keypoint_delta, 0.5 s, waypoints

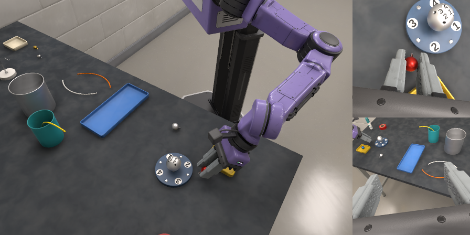R -178 271 996, -11 44 -89, -99 -2 11, 94. L 70 593 351, -57 82 -10, -17 0 99, 20. Camera 636, -1 75 67, 100 1 0

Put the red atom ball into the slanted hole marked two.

R500500500 L500484500500499496499499505
